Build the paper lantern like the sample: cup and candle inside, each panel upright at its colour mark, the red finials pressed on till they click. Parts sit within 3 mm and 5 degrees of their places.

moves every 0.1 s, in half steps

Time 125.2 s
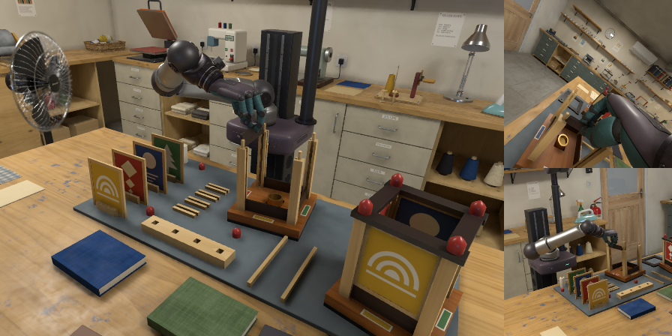C526 R503566447535593487584463460000t515540624i525553626m507554625r490543555l478542551e429560539

R514496492515500537500
R517498493517500541500
R517500493517500543500
R516504496516500539500
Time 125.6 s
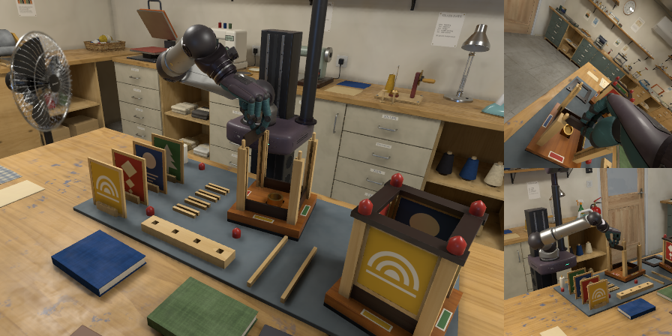C526 R504566446513599496590487458000t515540624i525553626m507554625r490543555l478542551e436547534

R512502497511500528500
hold
R501498502500500506500
R499498503
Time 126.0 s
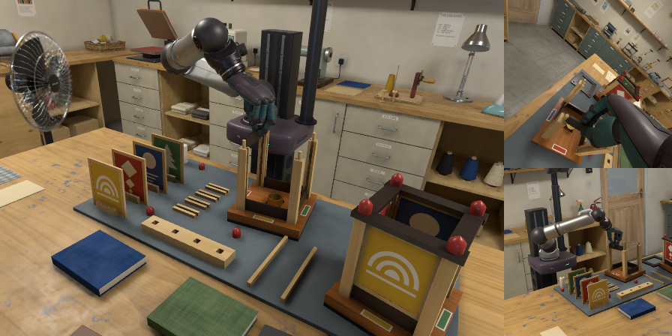C526 R505567445504600500591497458000t515540624i525553626m507554625r490543555l478542551e440540531

hold
hold
hold
R501516502e496516495
R501536502
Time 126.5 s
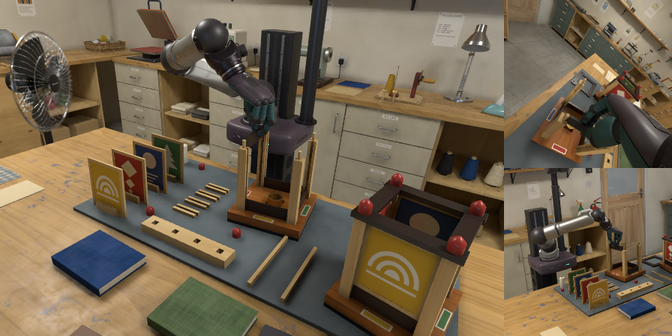C526 R505568445504600499591497458000t515540624i525553626m507554625r490543555l478542551e440541531

R501564502
R499582503
R499600503e478548500
R500610504
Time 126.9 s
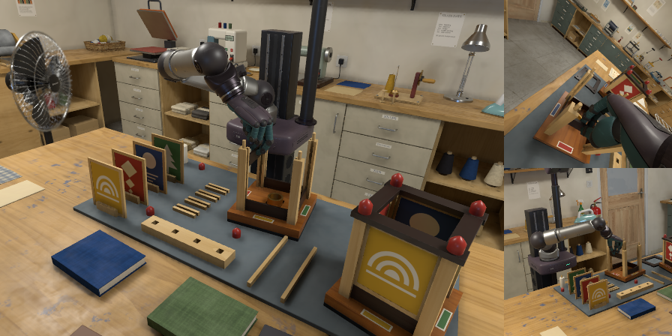C526 R505582445504600500591497458000t515540624i525553626m507554625r490543555l478542551e437546531

R502612504
R502606504
R502588504
R499572503e490538497
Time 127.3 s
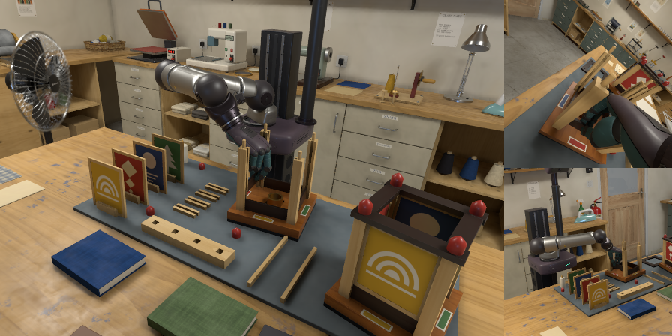C526 R505599445504600500591497458000t515540624i525553626m507554625r490543555l478542551e434554531

R499552503
R501536502
R501520502
hold
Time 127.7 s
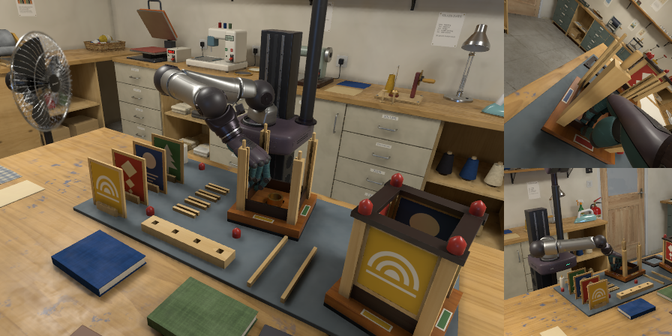C526 R505605445504600500591497458000t515540624i525553626m507554625r490543555l478542551e433558531

hold
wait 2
Rt504527488i496486494m498487493
Rt500501500i500499500m500499500
R499498503t500498500i500502500m501502500
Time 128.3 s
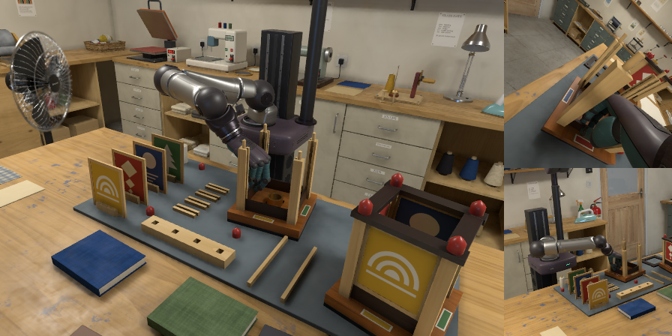C526 R505605445504600500591496458000t515539624i525554626m504555625r490543555l478542551e433558531

R499496503t501497500i500504500m502504500
Rt500491500i501513500m501510500r500499502l500499501
R501492502t500478499i500523498m501521499r501496503l501497503
R497486503t500482500i499517499m500516500r500499505l500499504
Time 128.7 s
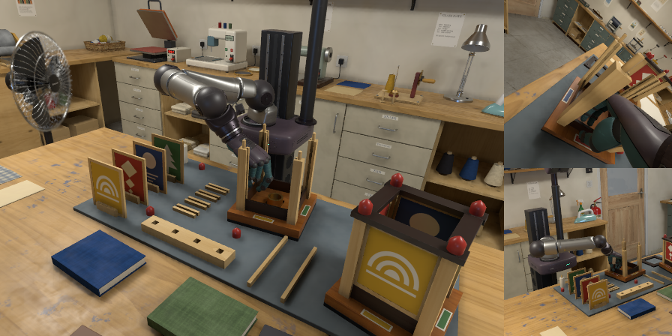C526 R505604446504600500591497458024t515528625i525567626m507567625r490541557l478541552e433558531

R493474503500502500500t500489500r500499504l501498504
R483450505500504500500t500498500r500500506l501499506
R471426510500506500500l501499504e499468520
R460400512500508500500r500500504e499458529
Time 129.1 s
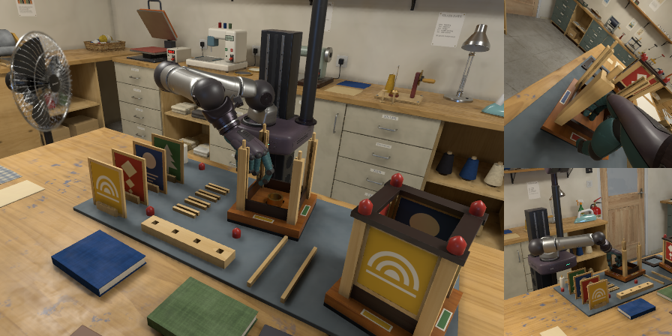C526 R503598446504600500590497456043t515518624i524576625m506575625r490540564l479539558e433554533

R447388518500510500500l500500501e497454536
R429400527501516502500e491458551
R414424538501518502500e484468567
R394454552501524502500e474482590
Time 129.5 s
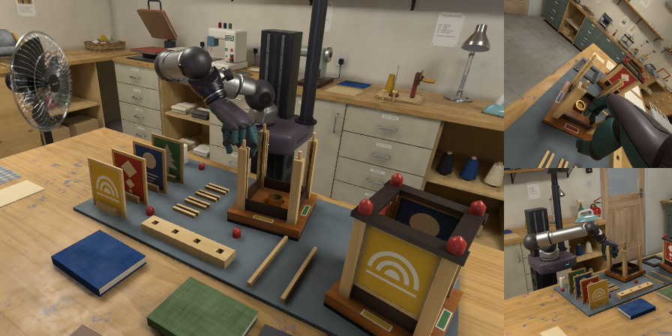C526 R494583449503600499587497451043t515518624i524576625m506575625r490540566l479539559e432548541

R380476566501528502500e469494610
R374490584501530502500
R377496596501530502500
R386498607501530502500e486504644
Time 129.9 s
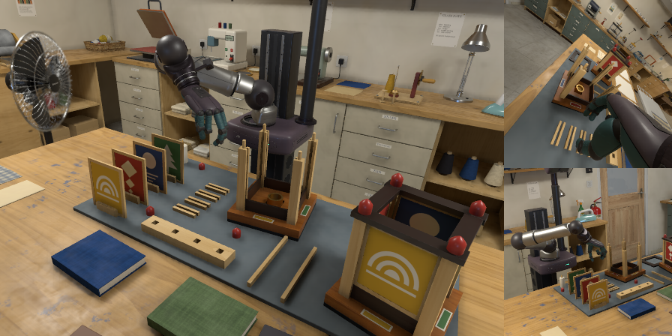C526 R472579462502600499577498436043t515518624i524576625m506575625r490540566l479539559e427547561

R396502616501530502500e495508647
R409520621501530502500e504518652
R421542623501530502500e513526653
R435562622503528501500e520534650
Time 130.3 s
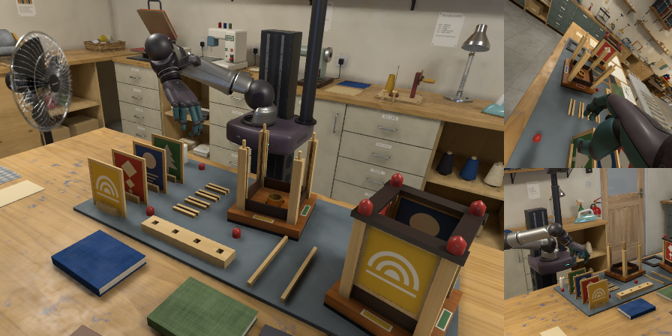C526 R456581481501600499565498424043t515518624i524576625m506575625r490540566l479539559e427549586

R447574619503526501500e529538639
R462572608503522501500e534538625
R473566593501518502500e536538609
R485550569501514502500
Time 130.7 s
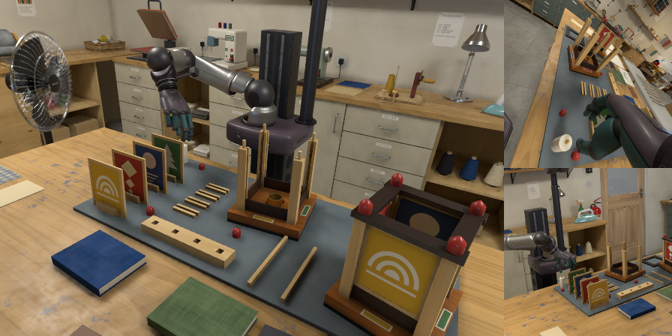C526 R448593499501600499554499416043t515518624i524576625m506575625r490540566l479539559e432556608

R490534545501510502500
R497518525
hold
hold
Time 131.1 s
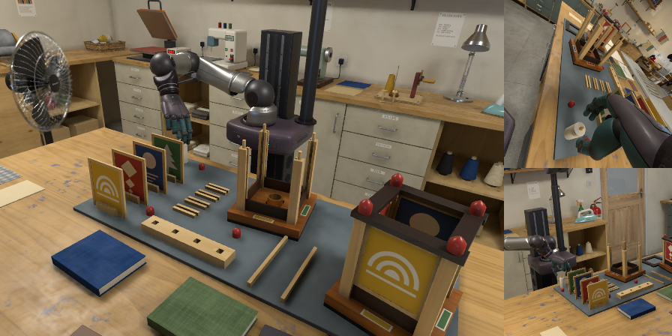C526 R447598505500600499550500413043t515518624i524576625m506575625r490540566l479539559e435558615

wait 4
R502500499
hold
hold
R504508498
R504516498
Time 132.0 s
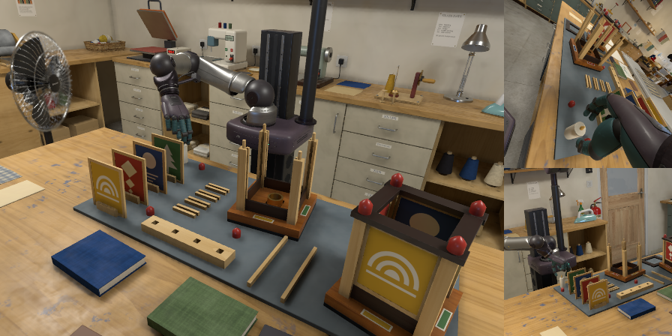C526 R447598505500600500550500413043t515518624i524576625m506575625r490540566l479539559e435558615

R504526498
R504532498
R504532498499500498500
R504528498
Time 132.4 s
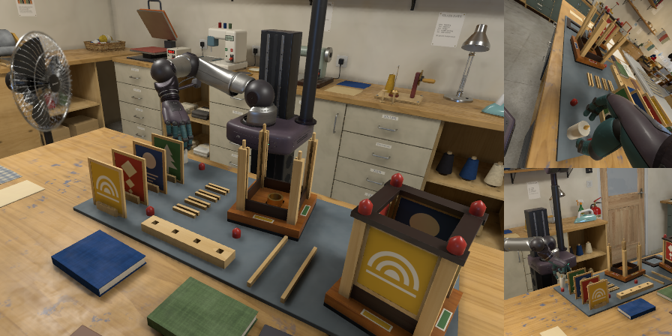C526 R447603505500600500550500413043t515518624i524576625m506575625r490540566l479539559e435559615

R504518498
hold
hold
hold
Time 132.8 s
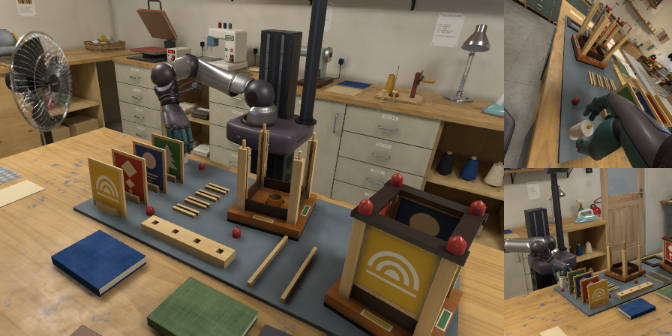C526 R447605504501600500550499413043t515518624i524576625m506575625r490540566l479539559e435560615

hold
Rt500505500i500496500m500495500
hold
Ri500496500m500495500
Rt500504500i500496500m500495500
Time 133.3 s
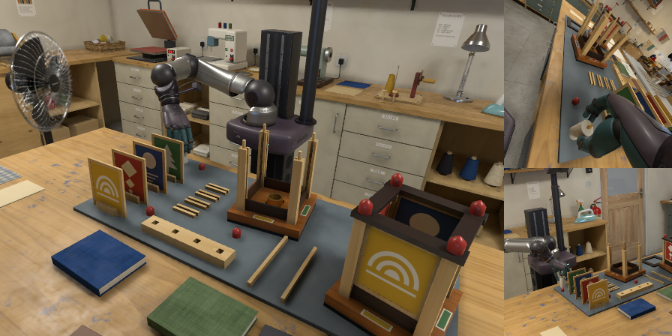C526 R447605504501600499550499413033t515523624i524572625m506570625r490540566l479539559e435560615

Rm500495500
Rt500504500i500496500m500495500
Rt500504500i500496500m500495500
Rt500499500m500501500
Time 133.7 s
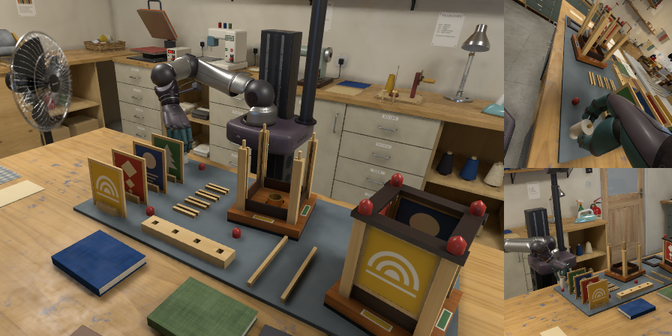C526 R447605504501600499550499413026t515525625i524567625m506565626r490540566l479539559e435560615

Ri500496501m500501500
hold
Ri500495500
Rt500506499i499498499m500497499
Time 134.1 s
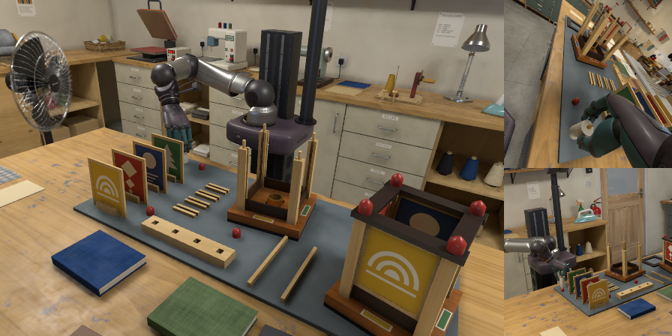C526 R447605504501600499550499413027t515523624i524564626m506567625r490540566l479539559e435560615

Rt501510498i499497498m500496498r500500497l501501498
Rt501508499i499499499m500497499
Rt501508499i499496499m500497499r500500497l501500497
Rt501509498i499495499m500496499r500500497l500500498
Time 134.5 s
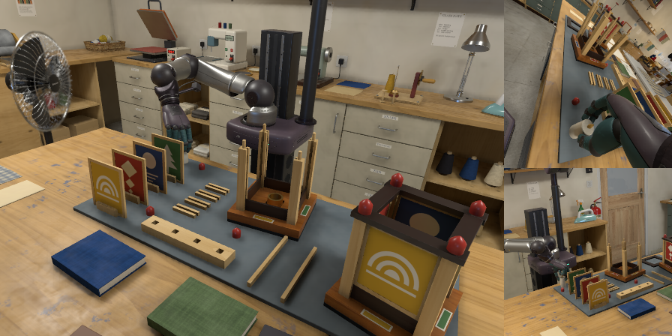C526 R447605504501600499550499413024t515526624i524565625m506565625r490540563l479539556e435560615

Rt501510498i499494499m500495499l500500498
Rr500500497l500500498
Rl501501498
Rr500501497l501501498
R501498502
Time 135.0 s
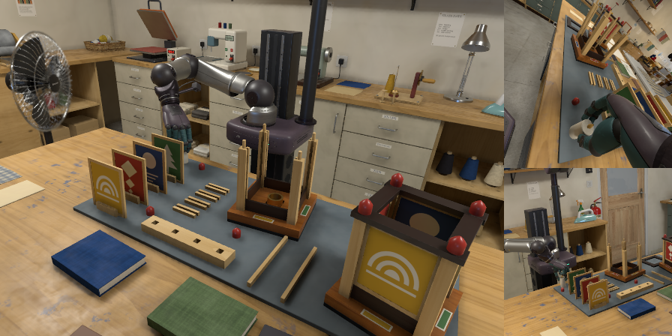C526 R447605504501600499550499413024t515526624i523565626m507565625r490541559l479540553e435560615

R503488501t500510498r500501498l500500498
R503472497e498494496
R511450485500498500500e494478481
R521434468r499501499l500501499e487470462
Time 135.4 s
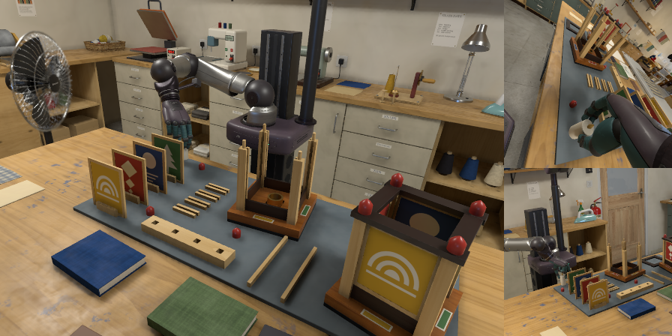C526 R448600503501600499550499414024t514526624i523564626m507565625r490541557l479540552e434559614

R541430436497494499500
R561434406497492497500
R579444386494490496500
R590450377494488496500e470460370
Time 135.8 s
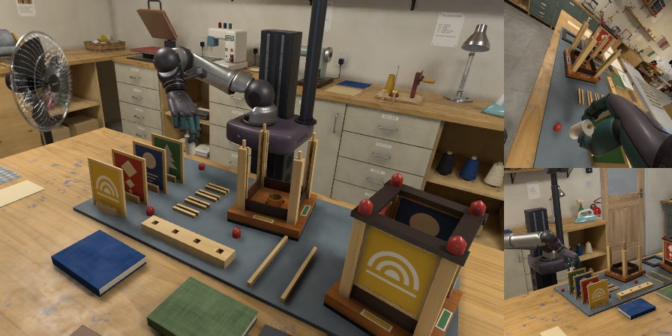C526 R457590488502600498554497416024t514526624i523564626m507565625r490542557l478541551e430552600

R599454377491488495500
R606458379491488495500t502512497i500494498m499494498r500501499
R612460383491488495500t502514496m499493497e498466363
R616462388492488497500i499493498e508468361
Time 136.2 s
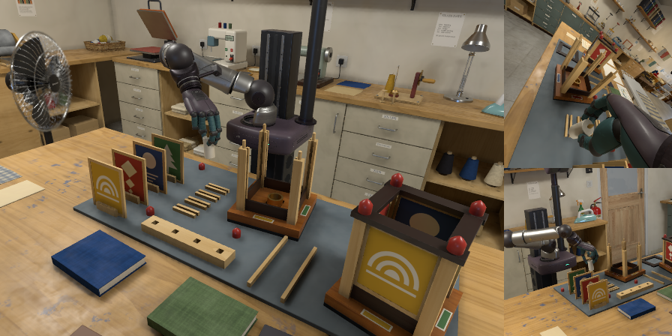C526 R474583468505600494560492420023t515527624i524564625m506565625r490543556l478541551e427545577

R620462392494488496500
R624462397493488494500
R627464405493488494500
R627472413491488495500e539482378
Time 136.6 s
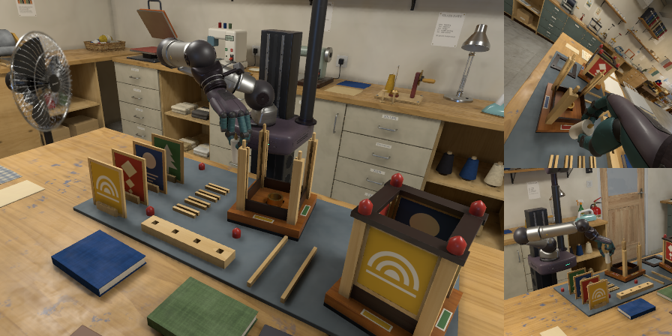C526 R492578452508599492564489424023t515527624i524564625m506564625r490543556l478541551e431540555

R615500427492490497500
R601532439494492496500
R582562453496492495500
R567576464496494495500
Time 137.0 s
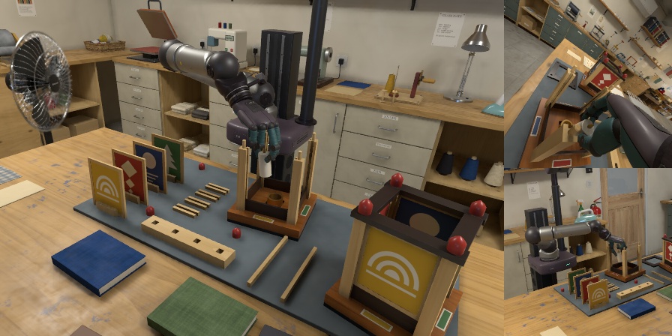C526 R510581441511599490568485428023t515527624i524564625m506564625r490543556l478541551e437540539

R548570476e509528453
R533552486497498499500
R519528494
Rt500509498i499495498m500496498l500501500
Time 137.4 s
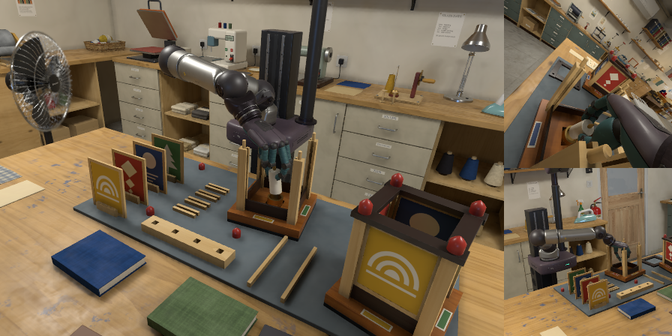C526 R517591437512599489569483430023t515527624i524564625m506564625r490543556l478541551e438543532

hold
Ri499495499
hold
hold
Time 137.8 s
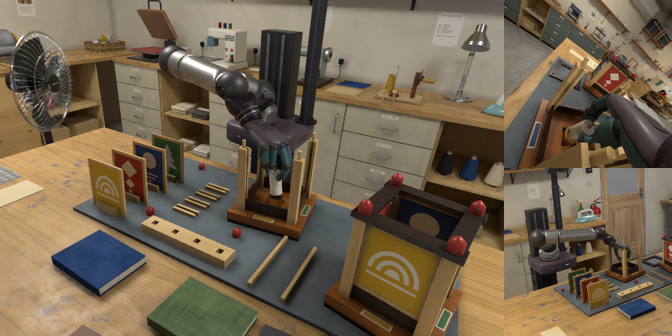C526 R517591437512599488569483430024t514526624i524564626m506565625r490543556l478542551e438543532

hold
hold
hold
R497498503
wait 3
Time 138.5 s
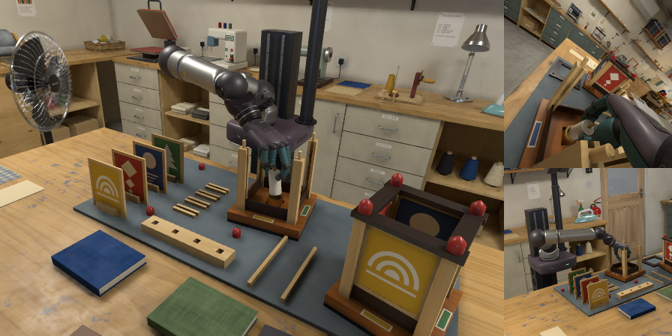C526 R517591437512599488569483430024t514526624i524564626m506565625r490543556l478542551e438543532

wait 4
R501506502500498500500
R503512501501498497500
R502514504
R500508504
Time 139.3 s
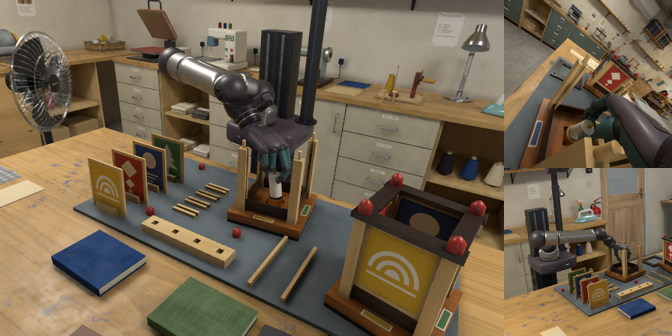C526 R517593437513599489570483430024t514526624i524564626m506565625r490543556l478542551e438545532

R497504508500500500500
R496502506501500502500
R501502502507500508500
R507502495512500514500
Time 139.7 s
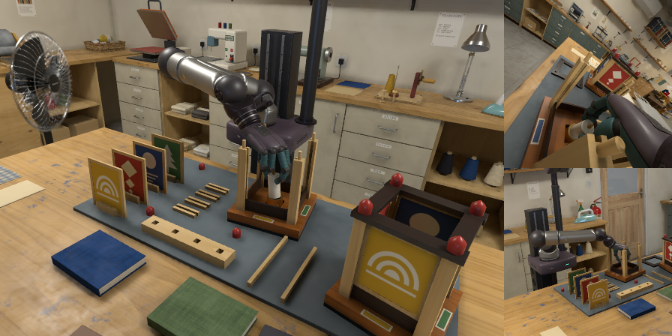C526 R516594437511599491570486430024t514526624i524564626m506565625r490543556l478542551e438544532

R513504490518500518500
R514508488519500520500
R511512491515500515500
R507516495
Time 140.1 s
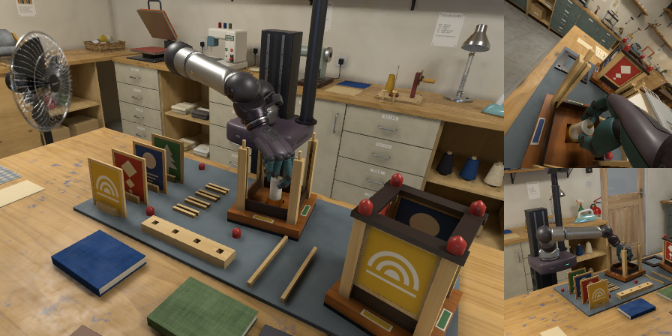C526 R518595436502600500571499430024t514526624i524564626m506565625r490543556l478542551e444539525

hold
R499506503
hold
hold
hold
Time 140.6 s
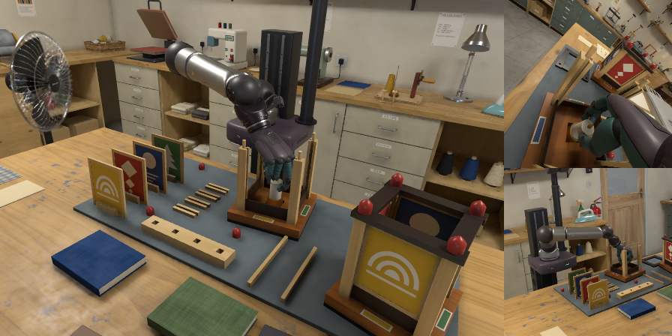C526 R518597435501600502571501429023t514526624i524564626m506565625r490543556l478542551e445539524

Rt501507498i500496499m500497499
R501496502t500503500i500499500m500499500
Rt500499500i500501500m500501500
R501494502t500497500i500503500m500503500
R499486503t500495500i500505500m500505500
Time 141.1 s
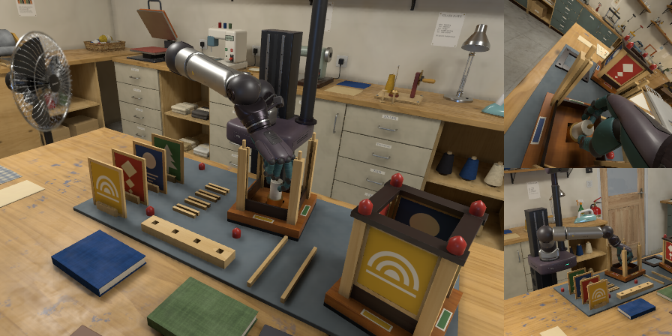C526 R518597435501600502571501429027t514524624i524566626m506566625r490543556l478542551e445539524

R500478504t500494500i500509500m500507500r500498504l501498503e499500503
R499472503t501497500i500507500r500499503l501497504
R501470502r500498507l500499504
R501478502i500500499r500500504l500499502
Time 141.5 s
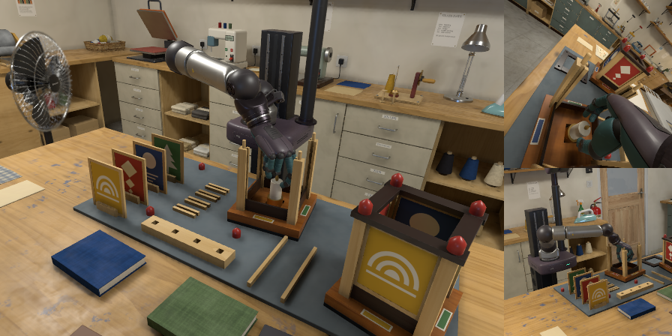C526 R518593435501600502571501429039t515520624i524574626m506573625r490541560l478540554e446539524

Rm501501500r500500504l500500502
Rr500500502
R499498503r500500502l500500502
Rr500500502
R499498503l501500502
Rr500499501
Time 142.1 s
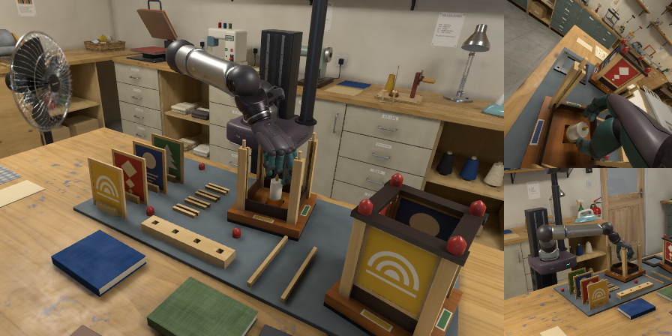C526 R518592435501600502571501429039t515520624i524573625m507574625r490540566l479540559e446538525

hold
R497492503t500505500i500496500m500496500l500499501
R493484505500502500500
R485464511500508500500t500505500m500496500
R476442514500512500500t500501500m500499500
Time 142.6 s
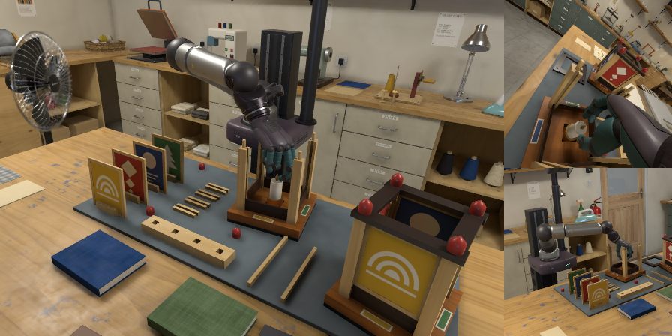C526 R517589436501600502569501428030t515525624i524570625m507570625r490540566l478539559e446537526

R462416522500518500500t500504499m500499500e496456549
R449396529500524500500t500502500i500498500m500497500e497448562
R433394536498532501500t500503499i500499500m500498500e496442580
R419412546498540501500t500508499i499497500m500496499r500500497l501501498e496442595
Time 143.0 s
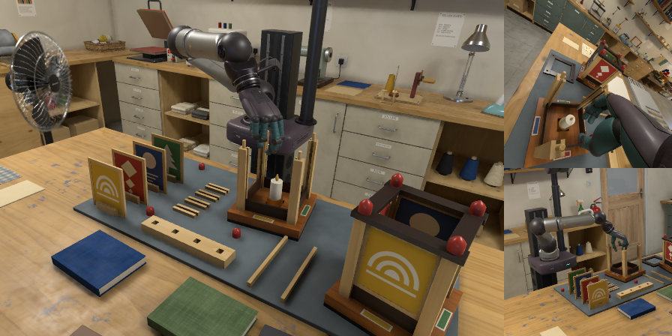C526 R508573440501600501558500419025t515528624i524568625m507568625r490540566l478539559e445529535

R401442554500548500500t500501500i500501500m499500500r500501500l501500500
R387472562500556500500t500504500i500498500m500498500r500500499l500500499
R376492566500560500500t500495501i500500501m500501501r500500502l500500501e503450628
R371504570500564500500r500500501l500500501e514454628
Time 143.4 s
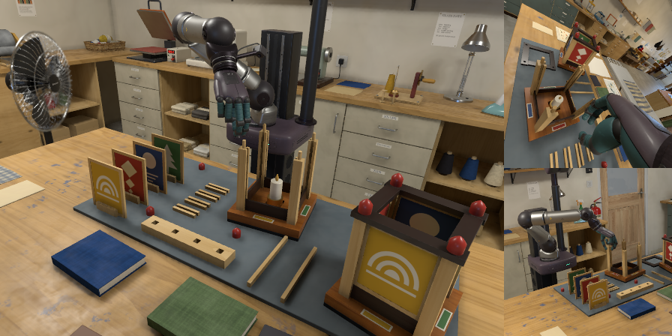C526 R490568450501600500530500405023t515529624i524567625m506567625r490540566l479539559e445519555

R368508569500564500500e523458620
R368508569501564502500e535458611
R368508569501564502500e543460599
R368508569501564502500e549462588
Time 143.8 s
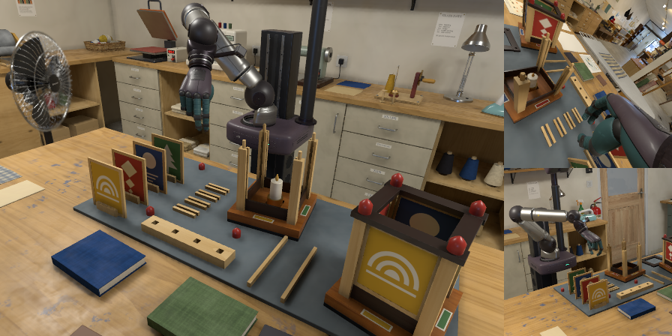C526 R468569461501600500493500400026t515527624i523567626m506567625r490540566l479539560e449513574

R372508568499564503500e553464576
R377508568501562502500
R391516560501554502500
R412530549501544502500
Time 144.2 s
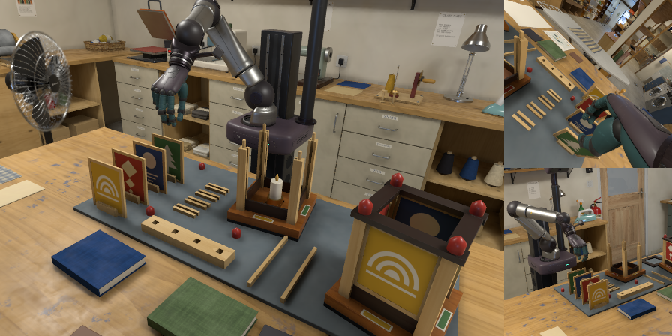C526 R448571472500600500460500408026t515527624i523567626m506567625r490540566l479539560e458507585

R438550534501530502500
R463568520500518500500e508492494
R483572511e498498486
R495560504e494500485
